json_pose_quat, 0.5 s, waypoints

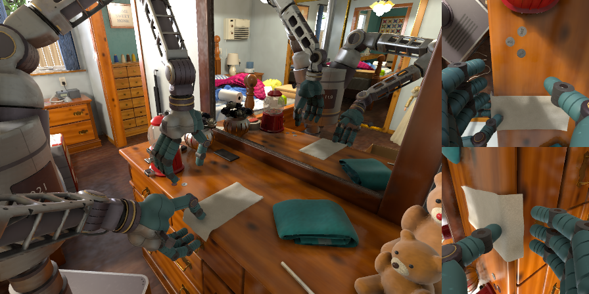R 607 49 -8, 56 55 -62, -43 -44 -79, 54, tips 0 -41 231, 37 41 235, 0 41 235, -37 41 235. L 549 235 114, -4 4 -100, 70 71 0, 109, tips 0 70 232, 37 -67 234, 0 -68 235, -37 -67 235. Camera 748 -548 562, -7 90 -42, 100 7 -1
{"right": {"position": [0.607, 0.049, -0.008], "rotation": [0.402, -0.831, 0.343, -0.171], "gripper": 0.054, "thumb": [0.000, -0.041, 0.231], "index": [0.037, 0.041, 0.235], "middle": [0.000, 0.041, 0.235], "ring": [-0.037, 0.041, 0.235]}, "left": {"position": [0.549, 0.235, 0.114], "rotation": [0.028, -0.380, -0.925, -0.010], "gripper": 0.109, "thumb": [0.000, 0.070, 0.232], "index": [0.037, -0.067, 0.234], "middle": [0.000, -0.068, 0.235], "ring": [-0.037, -0.067, 0.235]}}

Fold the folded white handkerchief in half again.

{"right": {"position": [0.620, 0.059, -0.008], "rotation": [0.428, -0.818, 0.339, -0.180], "gripper": 0.056, "thumb": [0.000, -0.044, 0.232], "middle": [0.000, 0.041, 0.234], "ring": [-0.037, 0.042, 0.235]}, "left": {"position": [0.549, 0.236, 0.114], "gripper": 0.110}}
